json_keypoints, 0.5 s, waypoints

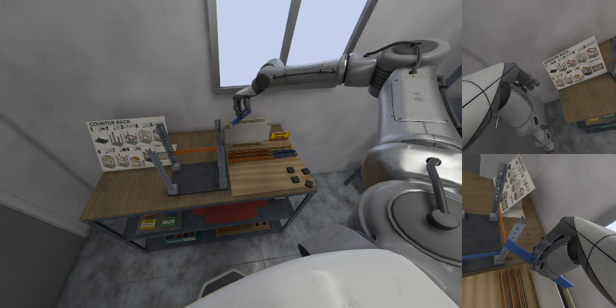R 701 -323 1184, -6 4 -100, 82 57 -2, 0, tips 17 42 134, 25 57 136, 6 57 135, -11 55 131. L 537 441 1434, 0 0 -100, -100 0 0, 104, tips 9 10 133, 25 -112 135, 7 -113 135, -11 -113 131. Base. Head -23 47. Camera 129 -31 1600, 63 -26 -73, -39 -92 0
{"right": {"points": [708.2, -328.8, 1303.4, 692.7, -329.1, 1184.0, 709.2, -317.7, 1183.5], "thumb": [17.2, 42.3, 133.7], "index": [25.4, 57.0, 135.8], "middle": [6.1, 56.8, 134.8], "ring": [-11.4, 55.3, 131.1]}, "left": {"points": [537.0, 441.1, 1553.8, 474.8, 441.1, 1433.9, 598.5, 441.1, 1433.6], "thumb": [8.8, 9.9, 133.1], "index": [24.9, -112.5, 134.8], "middle": [6.5, -112.6, 135.3], "ring": [-11.3, -113.2, 131.3]}, "base": [0.0, 0.0, 0.000], "head": [-0.398, 0.819]}

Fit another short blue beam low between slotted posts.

{"right": {"points": [711.2, -155.4, 1326.2, 701.2, -161.3, 1206.3, 711.0, -143.9, 1206.3], "thumb": [17.2, 56.4, 128.7], "index": [22.8, 48.3, 131.7], "middle": [5.8, 55.0, 134.2], "ring": [-11.3, 52.4, 129.7]}, "left": {"points": [536.9, 442.0, 1553.5, 474.8, 442.1, 1433.6, 598.5, 442.1, 1433.4]}, "base": [0.1, 0.1, 0.000], "head": [-0.400, 0.820]}
